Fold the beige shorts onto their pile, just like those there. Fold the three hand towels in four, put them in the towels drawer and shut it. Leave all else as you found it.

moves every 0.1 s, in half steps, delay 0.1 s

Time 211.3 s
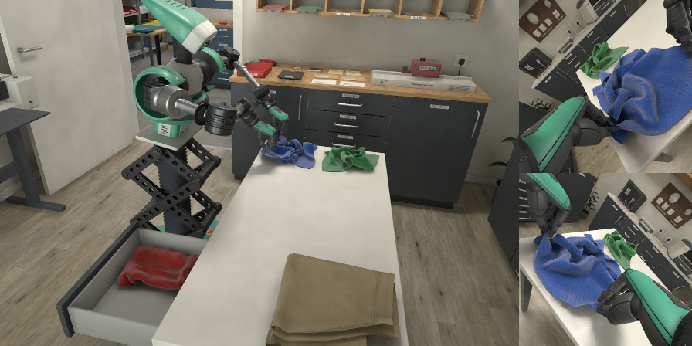C528 R514666625504600499600496509001t515537625i521553626m503554626r487547622l472549609e472603539 L531670679504600499409504542000t515454624i523445627m505454624r488453622l472451610e465599760

R507464481 L503448486
R506470484499502498500 L502456489499502498500
R504476488499502498500 L502464492498502497500
R502486492 L501478494
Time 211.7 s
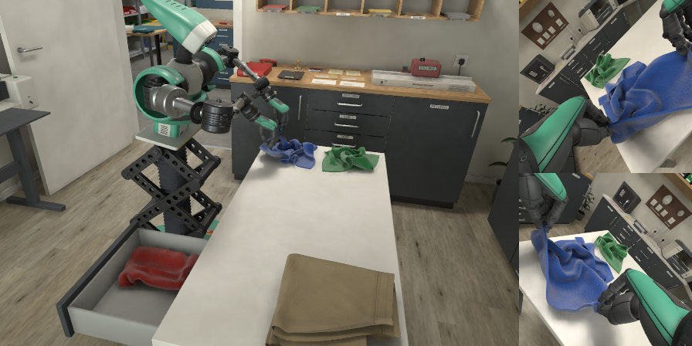C528 R516659621506600498600494507001t515537625i521553626m503554626r487547622l472549609e470600536 L532659676506600498410506544000t515454624i523445627m505454624r488453622l472451610e464597760

hold
hold
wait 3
L499500498
R500498500 L499498498
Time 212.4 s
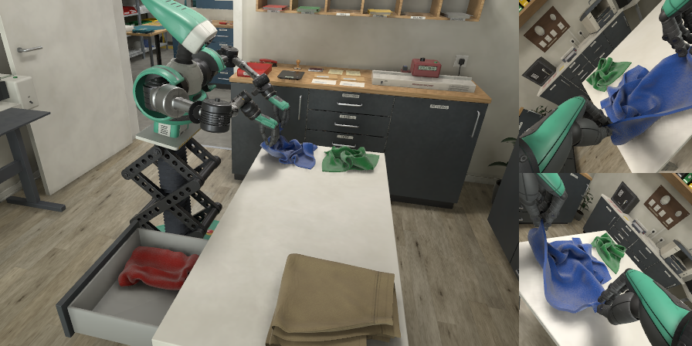C528 R516658621507600498600494507001t515537625i521553626m503554626r487547622l472549609e469600536 L532658676507600498411507544000t515454624i523445627m505454624r488453622l472451610e464597760

R502494499 L502494499502500499500
R502486496501500497500e498486497 L503486498501500497500
R503478491500500496500 L503478493
R506468487498502494500 L503468493500502496500
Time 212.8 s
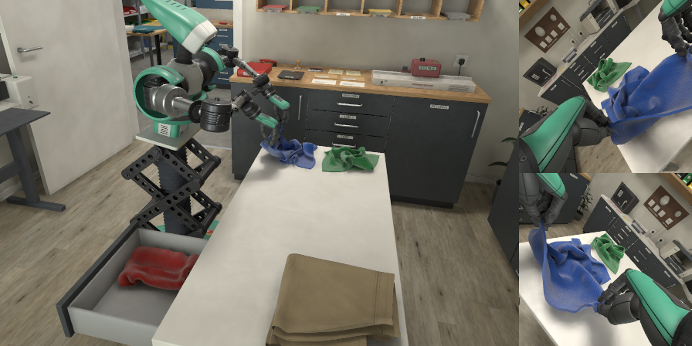C528 R516656620508600498599492507001t515537625i521553626m503554626r487547622l472549609e469597535 L533656675508600498411508544000t515454624i523445627m505454624r488453622l472451610e465598760

R506458484498502494500 L505460490498502494500
R508450478497502492500 L505452485499502491500
R509444473497502492500 L504444481498502489500
R509438470498502489500 L506438477498502489500
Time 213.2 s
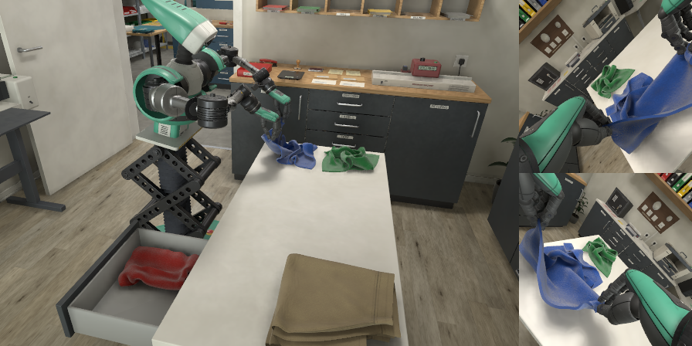C528 R518647616513599497599487505001t515537625i521553626m503554626r487547622l472549609e465593532 L534647672513599497412513545000t515454624i523445627m505454624r488453622l472451610e465597760

R507436467498502489500e472470478 L505436475498502489500
R506436465498502489500e469468477 L503438472498504489500
R505436463498502489500e468474480 L503438472497504488500
R502438463498504489500e467478478 L501438468498502489500
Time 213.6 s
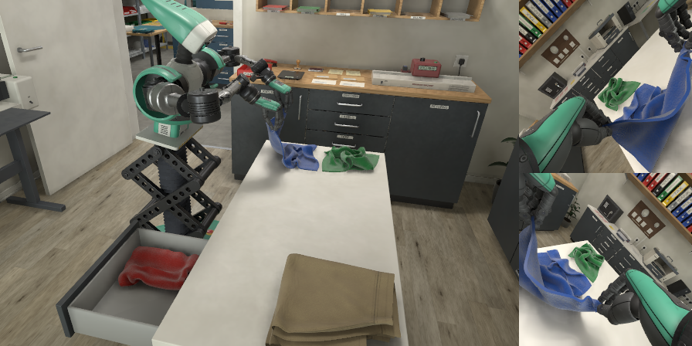C528 R520633609521598495598480504001t515538625i521553626m503554626r487547622l472549609e459587527 L535633667521598495414521547000t515454624i523445627m505454624r488453622l472451610e470598758

R502438463497504488500 L503438467498502489500
R501440461498502489500 L502440466498502489500e540498481
R499440458496500491500 L501438464498502489500
R497438454497500492500t504534483 L498438461498500489500
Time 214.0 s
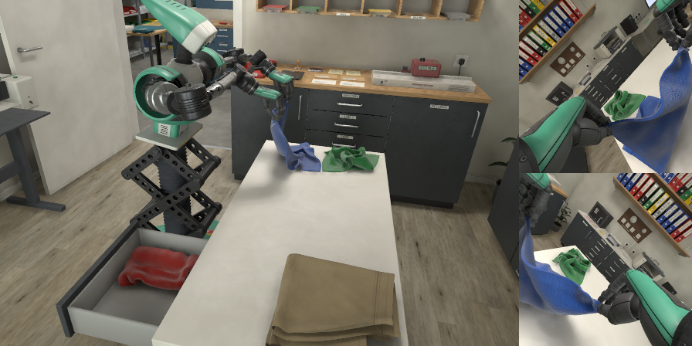C528 R521620600528596493596472502001t515538625i521553627m503554626r487547622l472549609e451584522 L536620659528596493417528548000t515454624i523445627m505454624r488453622l472451610e478598754

R497438452497500492500 L498440456497500492500
R497438447497500492500 L497438452497500492500
R496438446499500491500 L495438448497500492500
R494440442499502491500 L493440445499500491500e561482444
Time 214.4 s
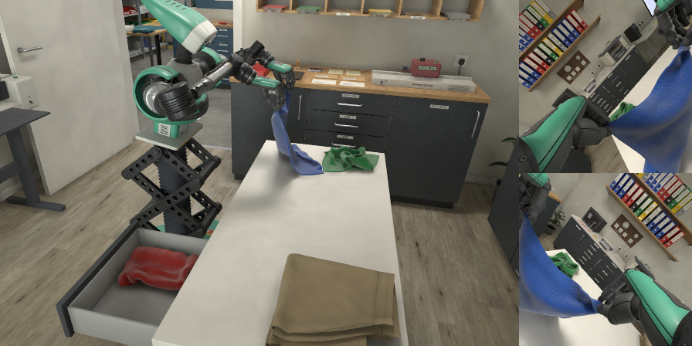C528 R520606590534594491594466503001t515538625i521554627m503554626r487547622l472549609e440583517 L536606650534594491419534547000t515454624i523445627m505454624r488453622l472451610e491597745

R491440442497500492500 L494442442498500489500e556476440
R491442442497500492500 L491442442498500489500e552472436
R491444442497500492500 L491444442497500492500
R489446443497500492500 L490446444497500492500
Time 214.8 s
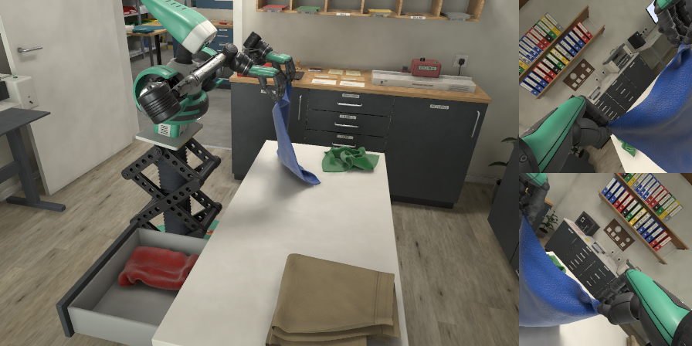C528 R519594577540591490592460503001t515538625i521554627m503554626r487547622l472549609e428584513 L534594637540591490421540547000t515454624i523445627m505454624r488453622l472451610e503591731

R488448444497500492500 L489450445497500492500
R487450447499500491500 L487452447497500492500
R485454448497500492500 L488454448497500492500
R485456448498500494500 L488454451497500492500
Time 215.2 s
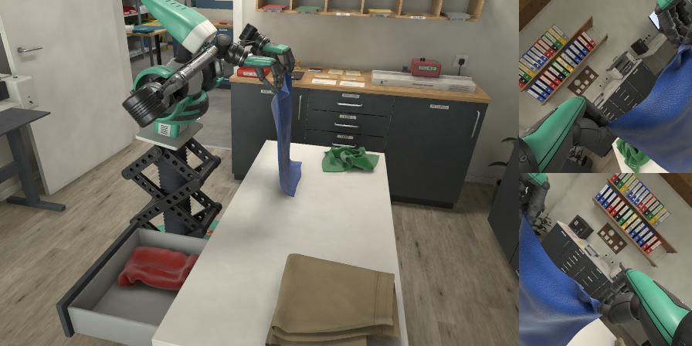C528 R517583565545588489589455504001t515538625i521554627m503554626r487547622l472549609e418586511 L532583625545589489423545546000t515454624i523445627m505454624r488453622l472451610e509584717

R486458449500502496500 L486456452498500494500e509460444
R486458449500502496500 L485460450500502496500
R486460449497500495500 L486460452498500494500
R486462449497500495500 L486462452498500494500
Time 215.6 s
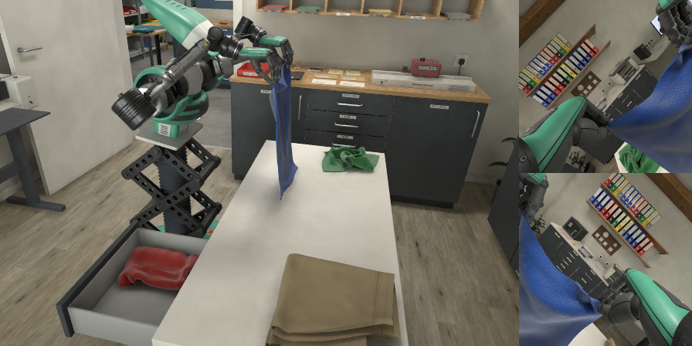C528 R514574554548587488587452504001t515538625i521554627m503554626r487547622l472549609e412587511 L529574614548587488425548546000t515454624i523445627m505454624r488453622l472451610e511577705

R485464450500500496500 L487464454498500494500
R487468454500500496500 L489468457
R490474462500500496500 L490474462498500497500
R491478468 L492478469
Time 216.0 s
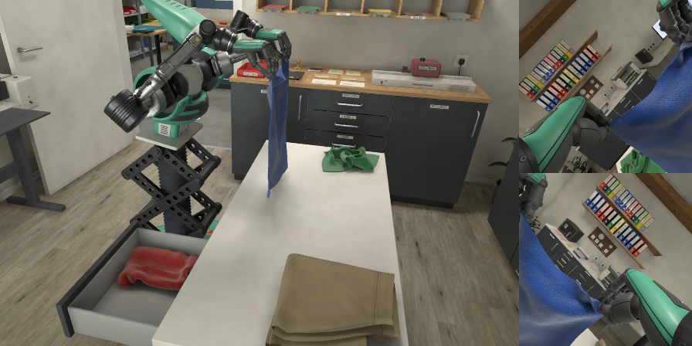C528 R511566543551585487586449505001t515538625i521554627m503554626r487547622l472549609e408589511 L527566605551585488427551545000t515454624i523445627m505454624r488453622l472451610e510571695

R494482475499500498500 L492484477498502497500
R495488482499500498500 L494488483
R496492491 L498492489499500498500
R497496495
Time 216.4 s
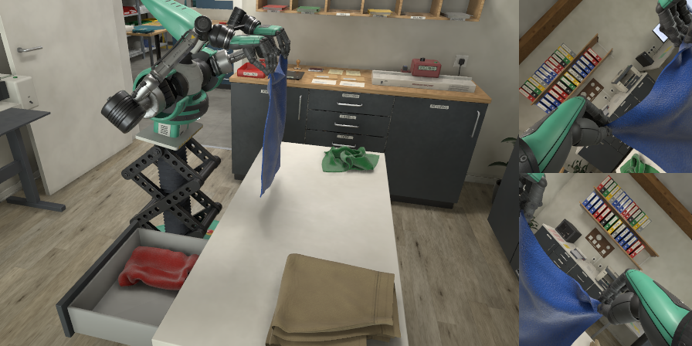C528 R510563538552584487585448505001t515538625i521554627m503554626r487547622l472549609e406589511 L526563600553584486428552545000t515454624i523445627m505454624r488453622l472451610e510570691

L499498498
hold
R500498500
hold
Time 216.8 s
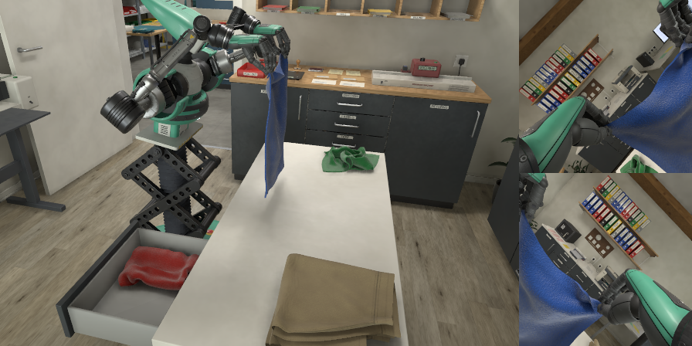C528 R510563538553584487585448505001t515538625i521554627m503554626r487547622l472549609e406589511 L525563599553584486428553545000t515454624i523445627m505454624r488453622l472451610e510569690

hold
hold
hold
hold
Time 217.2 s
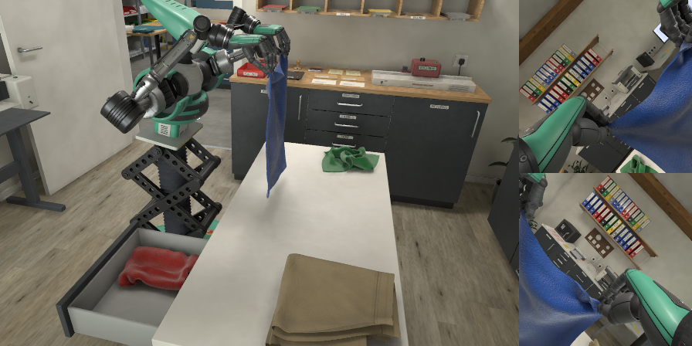C528 R510563538553584487585448505001t515538625i521554627m503554626r487547622l472549609e406589511 L526563599553584486428553545000t515454624i523445627m505454624r488453622l472451610e510569690

hold
hold
hold
hold
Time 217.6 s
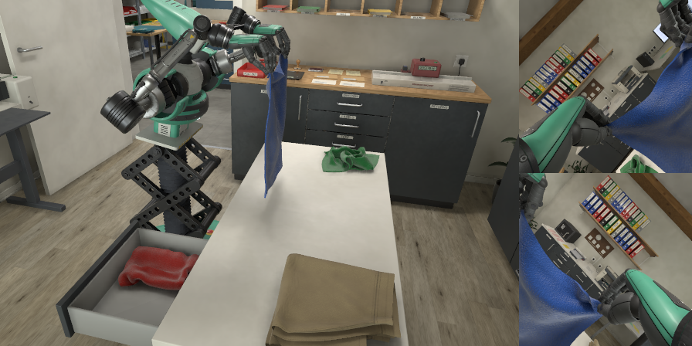C528 R510563538553584487585448505001t515538625i521554627m503554626r487547622l472549609e406589511 L526563599553584486428553545000t515454624i523445627m505454624r488453622l472451610e510569690

hold
hold
hold
hold
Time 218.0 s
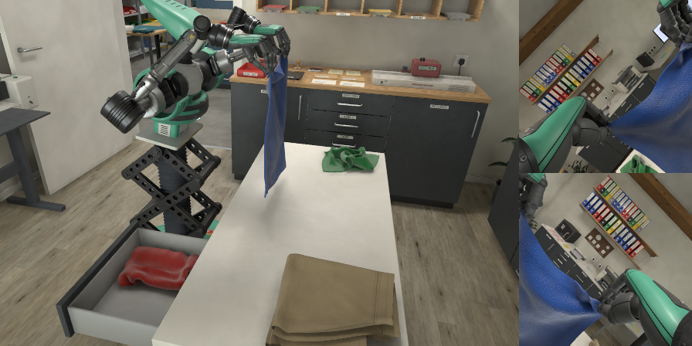C528 R510563538553584487585448505001t515538625i521554627m503554626r487547622l472549609e406589511 L526563599553584486428553545000t515454624i523445627m505454624r488453622l472451610e510569690

hold
hold
hold
hold
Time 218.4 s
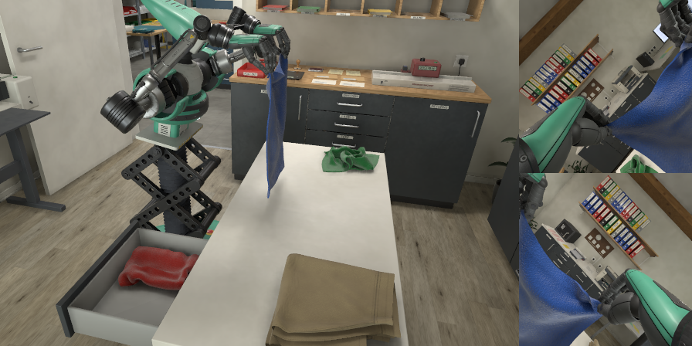C528 R510563538553584487585448505001t515538625i521554627m503554626r487547622l472549609e406589511 L526563599553584486428553545000t515454624i523445627m505454624r488453622l472451610e510569690

hold
hold
hold
hold
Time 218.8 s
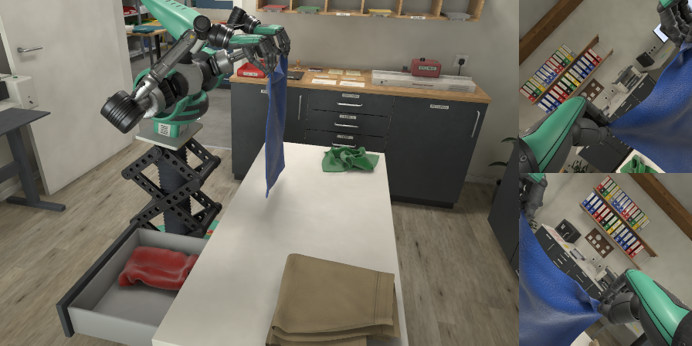C528 R510563538553584487585448505001t515538625i521554627m503554626r487547622l472549609e406589511 L526563599553584486428553545000t515454624i523445627m505454624r488453622l472451610e510569690

hold
hold
hold
hold
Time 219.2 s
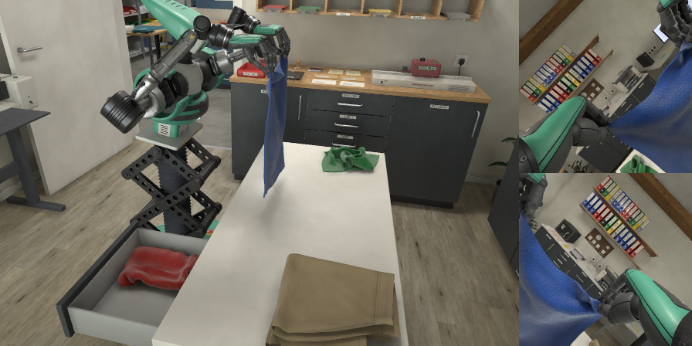C528 R510563538553584487585448505001t515538625i521554627m503554626r487547622l472549609e406589511 L526563599553584486428553545000t515454624i523445627m505454624r488453622l472451610e510569690

hold
hold
hold
hold
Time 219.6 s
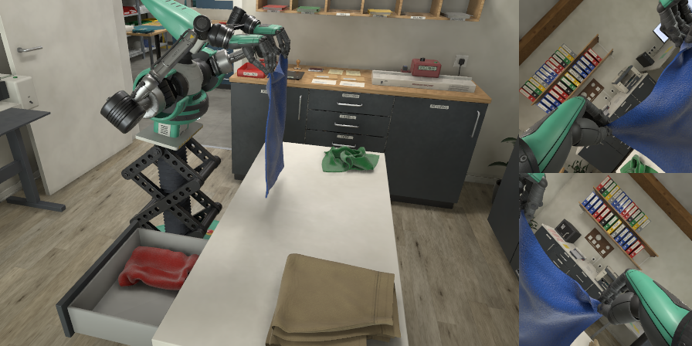C528 R510563538553584487585448505001t515538625i521554627m503554626r487547622l472549609e406589511 L526563599553584486428553545000t515454624i523445627m505454624r488453622l472451610e510569690

hold
hold
R498500501 L497500502
R496502500 L495500503
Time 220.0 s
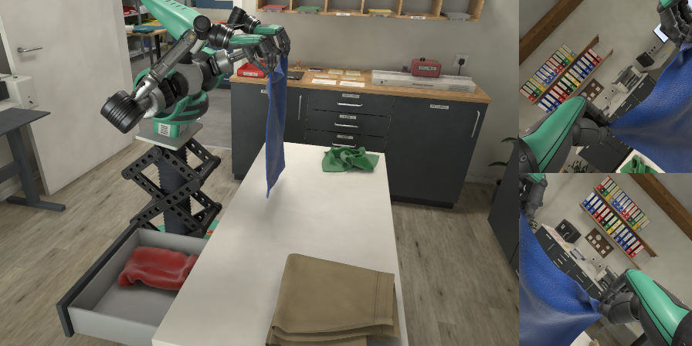C528 R510563538553584487585448505001t515538625i521554627m503554626r487547622l472549609e406589511 L525563599553584486428553545000t515454624i523445627m505454624r488453622l472451610e510569690

R491504501 L493498504
R487506501 L490500506
R484508501 L485502507e497494507
R481510500 L484502508
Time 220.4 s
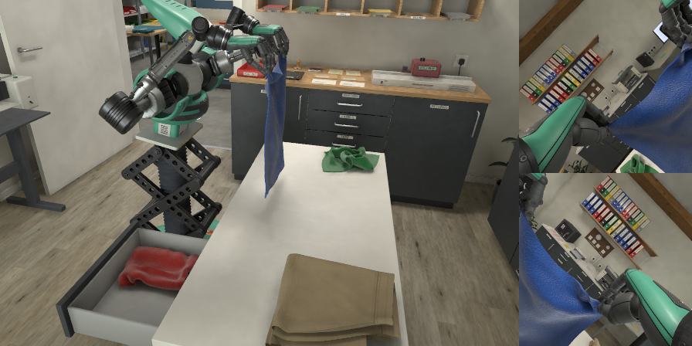C528 R508564538553584487585448505001t515538625i521554627m503554626r487547622l472549609e403590511 L524563600553584486428553545000t515454624i523445627m505454624r488453622l472451610e509569691

R481514500 L485504510
R484518501 L485508510
R488522500 L488512508
R491524501 L492514505
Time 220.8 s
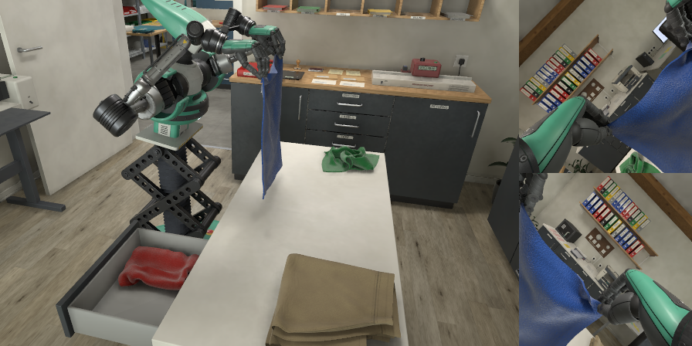C528 R504568538553584487585447505001t515538625i521554627m503554626r487547622l472549609e398593512 L521565602553584486428553545000t515454624i523445627m505454624r488453622l472451610e510569692

R497526499 L498518501501500502500
R505528497 L504522500
R509530496501500502500 L511528498501500502500
R513532499 L515532497
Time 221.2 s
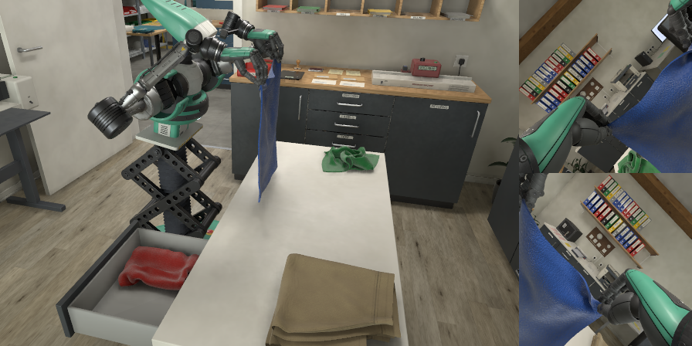C528 R504574537553584487585448505001t515538625i521554627m503554626r487547622l472549609e395595513 L521569602552584487428552545000t515454624i523445627m505454624r488453622l472451610e510572693

R517532496499500503500 L517534496501500502500
R518530495499500503500 L517534496499500503500
R525530494502500503500 L522532493500500504500
R529530493502500506500 L529530493502500506500
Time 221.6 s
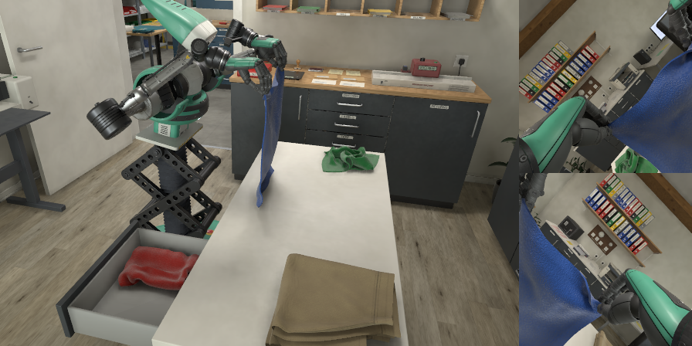C528 R508581537551585487586450505001t515538625i521554627m503554626r487547622l472549609e395595512 L524577601551585487427551545000t515454624i523445627m505454624r488453622l472451610e512576694

R535530492502500506500 L535528492502500506500e504516507
R540530491500500504500 L540530491500500504500e504514509
R538530490500500504500 L538530490500500504500
R538532490502500506500 L538534490502500506500
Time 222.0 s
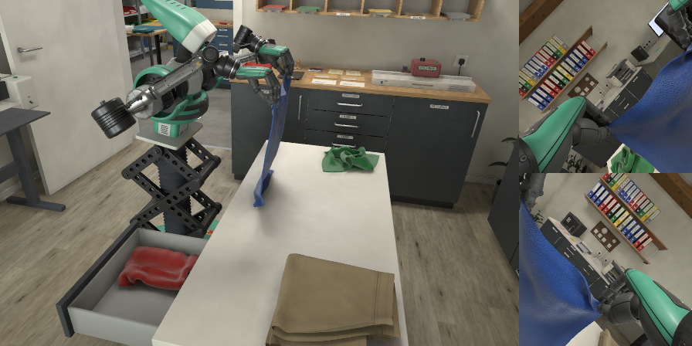C528 R516588535547587488588453504001t515538625i521554627m503554626r487547622l472549609e401594511 L532583599547587488425547546000t515454624i523445627m505454624r488453622l472451610e513580695

R538530490502500506500 L538530490502500506500
R537532491500500504500 L537532491502500506500
R535532492500500504500 L535532492500500504500
R536532493500500504500e527494497 L535532492500500504500
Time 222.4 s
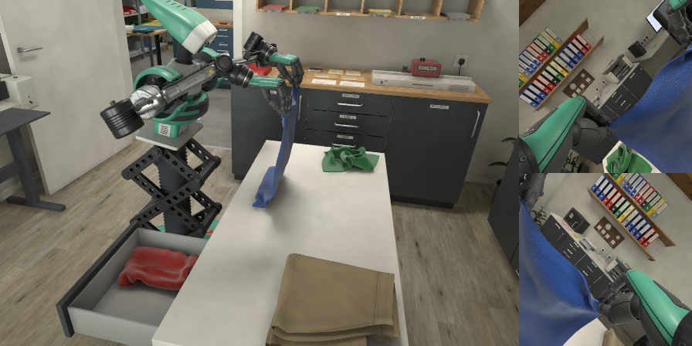C528 R524595532543590489590457504001t515538625i521554627m503554626r487547622l472549609e407594511 L540590597543590490422543546000t515454624i523445627m505454624r488453622l472451610e514584694

R537532491502502506500e527492497 L535534492502500506500
R537532491502500506500e526492500 L534534490502500506500e502504499
R535536492500500504500 L537536491500500504500e504520495
R537534491500500504500 L537532491500500504500
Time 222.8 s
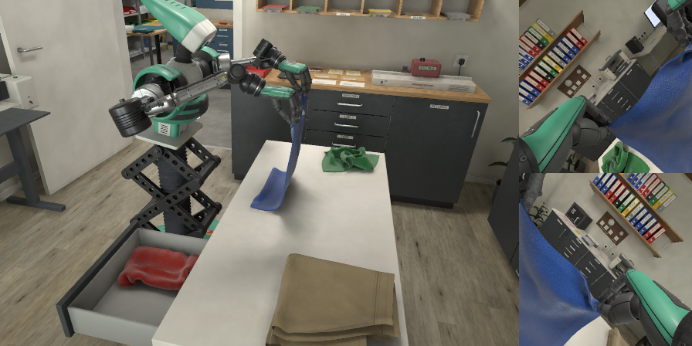C528 R531602531539592490592461504001t515538625i521554627m503554626r487547622l472549609e413592510 L548598595539592491421539547000t515454624i523445627m505454624r488453622l472451610e515587694

R537534491502500506500 L537532491502500506500
R537534491502500506500 L537536491502500506500
R537534491500500504500 L537536491500500504500
R537536491500500504500 L537536491500500504500t504469484
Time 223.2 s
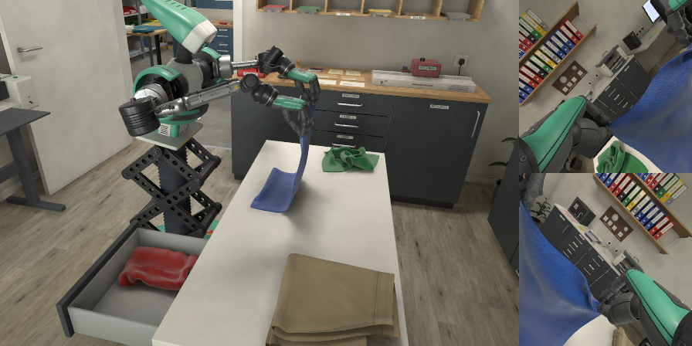C528 R539610529535593491594465503001t515538625i521554627m503554626r487547622l472549609e421592511 L556606593535593492419535547000t515454624i523445627m505454624r488453622l472451610e515591692

R537538491502500506500 L537536491500500504500
R538536492 L537536491502500506500
R538536492500500504500 L537536491502500506500
R537536491502502506500 L537538491500500504500
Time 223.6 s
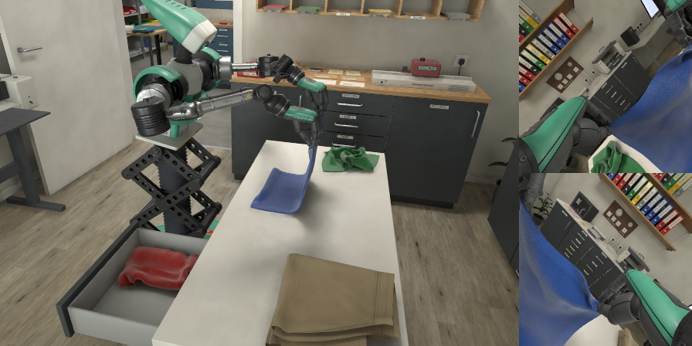C528 R548618527531595492595469503001t515538625i521554627m503554626r487547622l472549609e428593512 L564614591531595493418531548000t515453624i523444627m505454624r488453622l472451610e515595689

R536536489 L535536492500500504500e500510486
R532532491500500504500 L533532493500500504500e500506486
R529528493500500504500 L529526493500500504500
R525522494501500502500 L523524495
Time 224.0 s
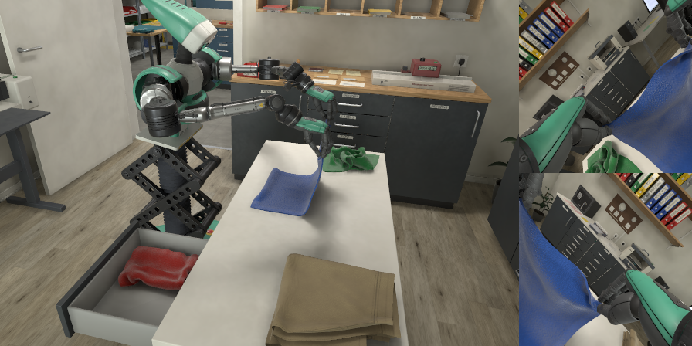C528 R555626525527596493596473502001t515538625i521554627m503554626r487547622l472549609e436594514 L571622589527596493416527548000t515453624i523444627m505454624r488453622l472451610e515597685

R518518495501500502500 L518520495499500503500
R512514497 L514514496
R509510499 L508508497
R506506498 L504504500500500500500
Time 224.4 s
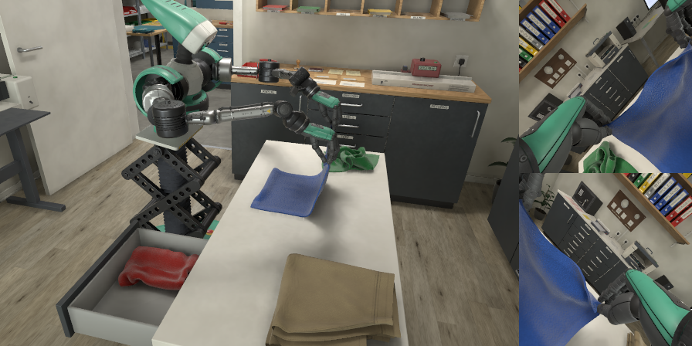C528 R559630524526596494597475502001t515538625i521554627m503554626r487547622l472549609e439595515 L575626588525596493416525548000t515453624i523444627m505454624r488453622l472451610e515599683

R502500499500500500500 L503502501
R500498500
hold
hold
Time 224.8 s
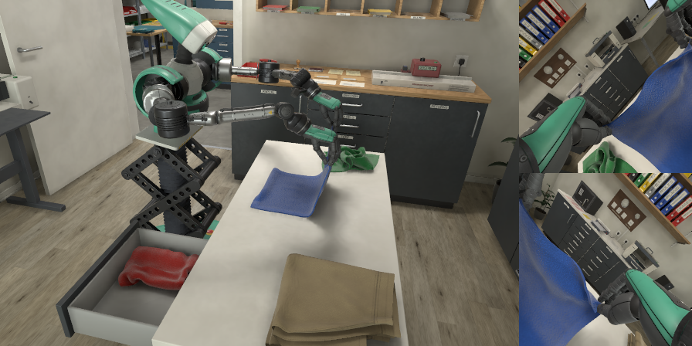C528 R559631523526596494597475502001t515538625i521554627m503554626r487547622l472549609e440595515 L576627588525597494416525548000t515453624i523444627m505454624r488453622l472451610e515599683

hold
hold
R494500502 L494500502
R488504503 L488504503
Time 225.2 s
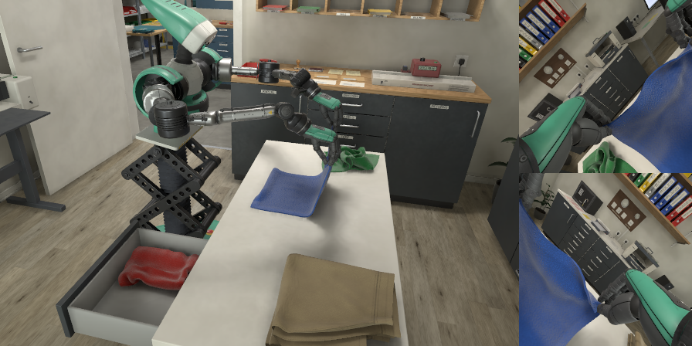C528 R559631523526596494597474502001t515538625i521554627m503554626r487547622l472549609e439595515 L576627588525596494416525548000t515453624i523444627m505454624r488453622l472451610e515599683

R480508506 L478508507
R471512507 L468514509
R463514509e465498489 L459518510
R459518510501500502500 L455522512501500502500
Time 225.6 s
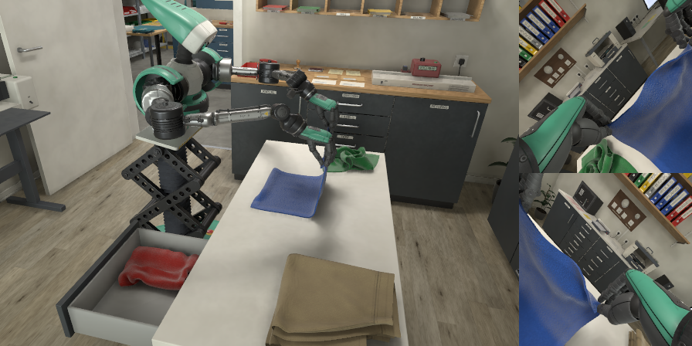C528 R554633525526596494597474502001t515538625i521554627m503554626r487547622l472549609e434596513 L570629590526596494416525548000t515453624i523444627m505454624r488453622l472451610e515601687

R460520512 L455522512
R460524512 L455526512
R462524510 L457526511e500508519
R460524509 L457528511e500508519
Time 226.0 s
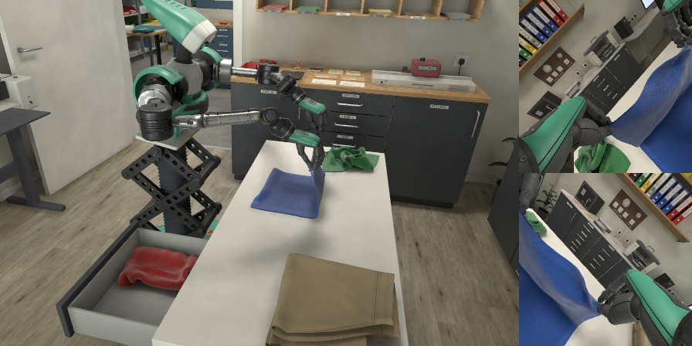C528 R546637527525597494597475502001t515538625i521554627m503554626r487547622l472549609e426597511 L561634592525597494416525548000t515453624i523444627m505454624r488453622l472451610e515603692

R460526509 L457530511e499512517
R462528510 L458530513e498514516
R462530510 L457532511e497514514
R462532510 L459534510
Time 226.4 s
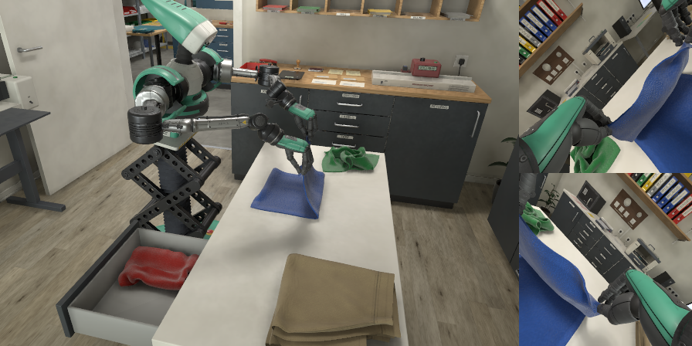C528 R537643529525597494597475502001t515538625i521554627m503554626r487547622l472549609e418599510 L552641594525597494416525548000t515453624i523444627m505454624r488453622l472451610e515606695

R463534509 L462536510
R463538509 L462538510
R465538508 L462538510
R465538508 L462540510
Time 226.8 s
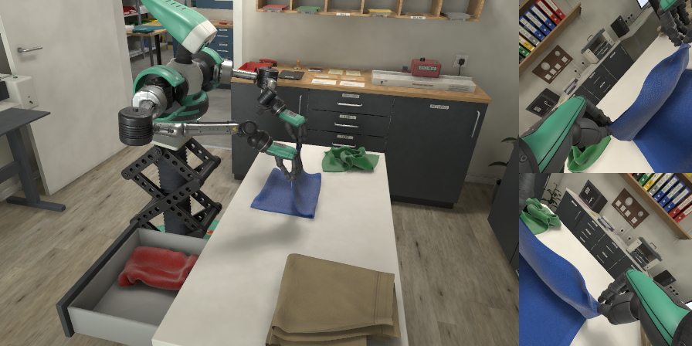C528 R529651531525597494597475502001t515538625i521554627m503554626r487547622l472549609e412600510 L543649597525597494416525548000t515453624i523444627m505454624r488453622l472451610e514611698

R468536509 L465538508
R472532508 L471532507
R480524506 L480524506e498506504
R489514505 L488516503
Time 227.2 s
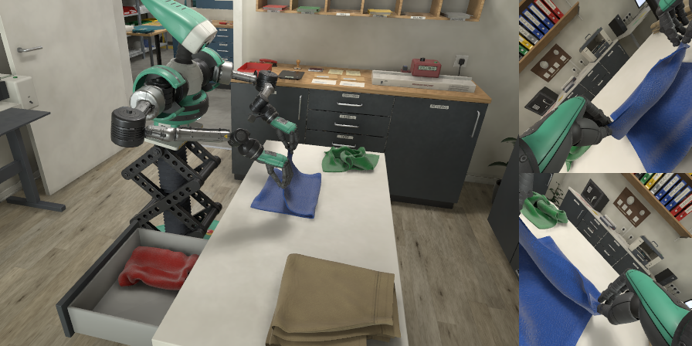C528 R523658533525597494597475502001t515538625i521554627m503554626r487547622l472549609e407600510 L536657598525597494416525548000t515453624i523444627m505454624r488453622l472451610e513614699

R496506500
hold
hold
hold
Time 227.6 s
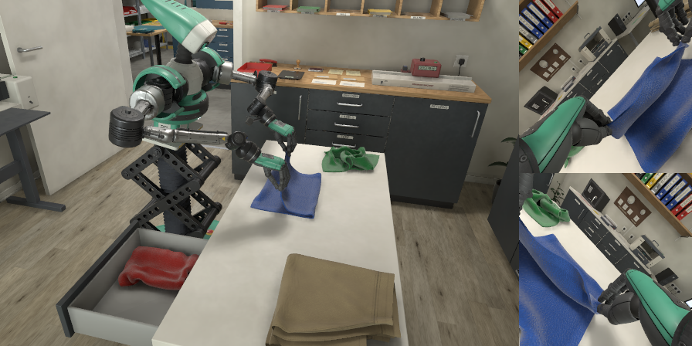C528 R522660533525597494597475502001t515538625i521554627m503554626r487547622l472549609e407600510 L535658598525597494416525548000t515453624i523444627m505454624r488453622l472451610e513614699

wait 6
R500496500 L503496501
R503492501 L504490500
R508484497 L511482498
R512476497 L515474497
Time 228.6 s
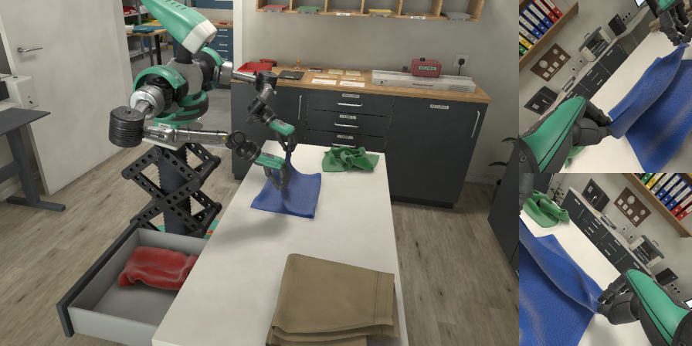C528 R523659533525597494597475502001t515538625i521554627m503554626r487547622l472549609e407600510 L536657598525597494416525548000t515453624i523444627m505454624r488453622l472451610e513614698

R516466495 L523464495
R520458494 L527458494
R526454493 L532454494
R531454492 L535450492e506472494
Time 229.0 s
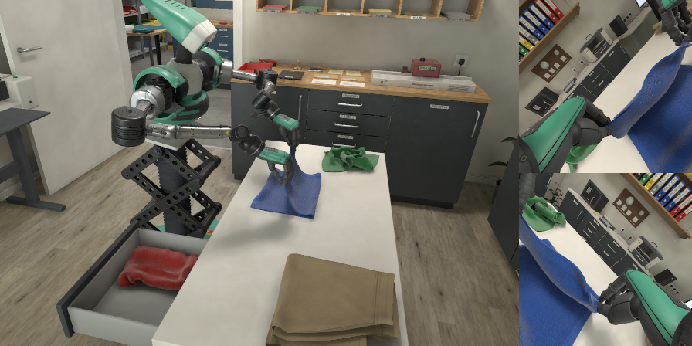C528 R526651532525597494597475502001t515538625i521554627m503554626r487547622l472549609e410599510 L541649597525597494416525548000t515453624i523444627m505454624r488453622l472451610e514610698

R531454492 L538452492e506472491
R532458491 L540454491e505476492
R534460490 L538458490
R534462490e532486501 L538460490
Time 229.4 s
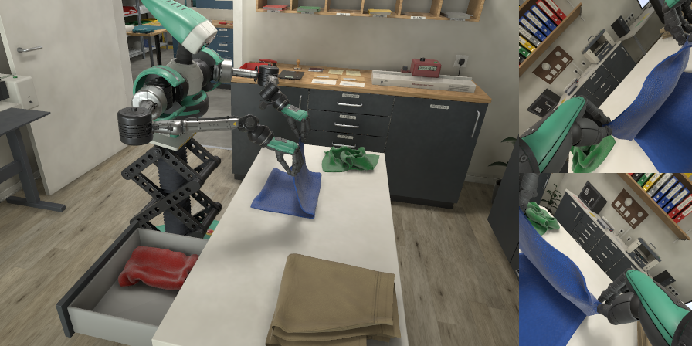C528 R534642530525597494597475502001t515538625i521554627m503554626r487547622l472549609e416598510 L550639595525597494416525548000t515453624i523444627m505454624r488453622l472451610e515605695

R535466492499500498500 L540464491499500498500
R537468491 L540466491
R540468491498500497500 L541466490498500497500
R541468490 L543468489500500496500
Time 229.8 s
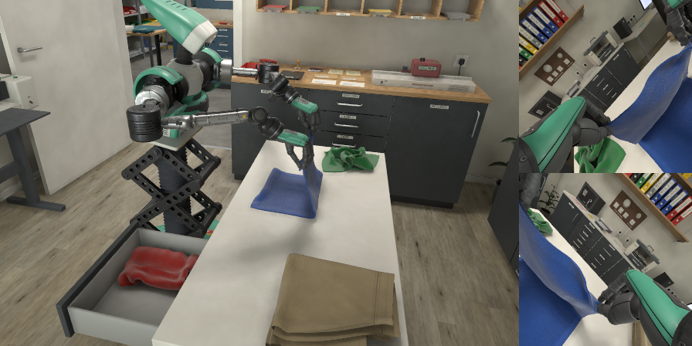C528 R541635528525596494597475502001t515538625i521554627m503554626r487547622l472549609e424596511 L558631593525597494416525548000t515453624i523444627m505454624r488453622l472451610e515602692

R543472489500500496500 L545468488500500496500e500480481
R545474488 L545470488
R545476488498500497500 L545474488498500497500
R545480488498502497500 L543480489498500497500
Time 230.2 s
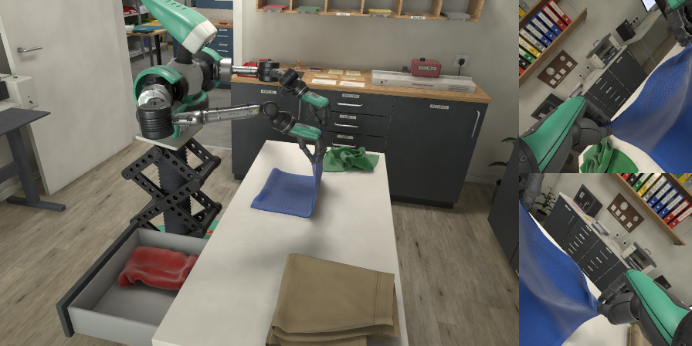C528 R551629525528596493596472503001t515538625i521554627m503554626r487547622l472549609e432595513 L568625591527596493417527548000t515453624i523444627m505454624r488453622l472451610e515599688

R544484491 L543484489500500496500
R541490490500500496500 L541488490500500496500
R538496490 L540494491500500496500
R537498491500500496500 L537496491497500495500
